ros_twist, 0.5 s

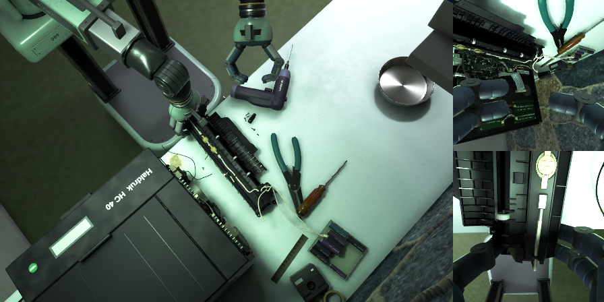R 527 -89 845, 0 1 -100, 2 -100 -1, 47, tips 0 -33 145, 12 33 146, -12 30 146. L 629 55 997, 55 -54 -63, 79 58 20, 36, tips 0 27 129, 12 -26 130, -12 -26 131. Camera 942 -238 1765, -29 16 -94, 69 72 -9

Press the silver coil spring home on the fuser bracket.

right_twist: {linear: {x: 0.009, y: 0.013, z: 0.000}, angular: {x: 0.00, y: 0.02, z: -0.06}}
right_gripper: {position: 0.033}
right_thumb: {thumb_x: 0.000, thumb_y: 0.000, thumb_z: 0.000}
right_index: {index_x: 0.000, index_y: 0.000, index_z: 0.000}
right_middle: {middle_x: 0.000, middle_y: 0.000, middle_z: 0.000}
left_twist: {linear: {x: 0.000, y: 0.000, z: 0.000}, angular: {x: 0.00, y: 0.00, z: 0.00}}
left_gripper: {position: 0.036}
left_thumb: {thumb_x: 0.000, thumb_y: 0.000, thumb_z: 0.000}
left_index: {index_x: 0.000, index_y: 0.000, index_z: 0.000}
left_middle: {middle_x: 0.000, middle_y: 0.000, middle_z: 0.000}
